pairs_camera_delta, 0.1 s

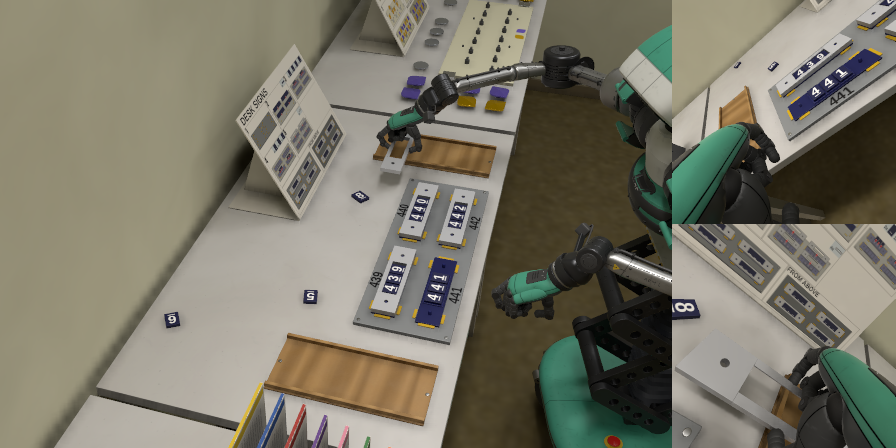R 171 -196 2185, 0 78 62, -96 -18 22, 30, tips 15 15 110, 16 78 110, 6 44 65, -9 40 58, -21 40 52. L 366 180 1607, 0 78 62, 96 17 -22, 30, tips 16 -16 107, 16 -78 108, 6 -43 74, -10 -40 66, -21 -39 60. Base. Camera 2023, 0 -79 -62

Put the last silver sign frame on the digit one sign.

R: position x=+10 y=+44 z=-56 rotation rx=-0.1 ry=+0.1 rz=-0.2 grip=-15 thumb thumb_x=+1 thumb_y=+9 thumb_z=-1 index index_x=+1 index_y=-9 index_z=-2 middle middle_x=+0 middle_y=+0 middle_z=-1 ring ring_x=+0 ring_y=+0 ring_z=+0 little little_x=+0 little_y=+0 little_z=-1 | L: position x=+0 y=+0 z=+0 grip=+1 thumb thumb_x=+0 thumb_y=+1 thumb_z=+0 index index_x=+0 index_y=+0 index_z=+0 middle middle_x=+0 middle_y=+0 middle_z=+0 ring ring_x=+0 ring_y=-1 ring_z=+0 little little_x=+1 little_y=+0 little_z=-1 | base forward=+0 left=+0 turn_left=+0.0
